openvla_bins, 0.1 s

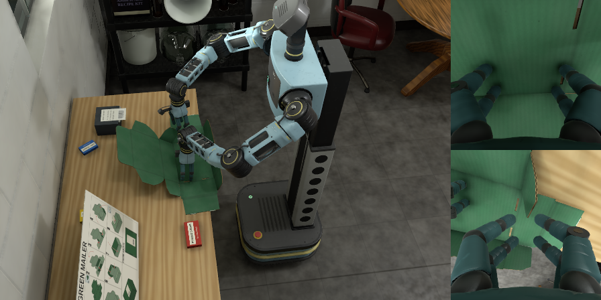R -207 -117 2052, -2 64 77, -46 -69 56, 24, tips 19 -21 130, 19 19 130, -19 19 130, -19 -19 130. L -174 83 2001, -10 65 76, 13 76 -63, 91, tips 18 53 130, 19 -54 130, -19 -47 131, -19 48 131. Base. Camera 2395, 1 -64 -77

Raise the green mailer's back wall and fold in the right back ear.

128 128 128 128 128 128 64 128 128 128 128 128 128 128 128 128 128 128 128 128 128 128 128 128 128 172 128 128 128 128 128 128 128 128 128 128 128 128 128 128 128
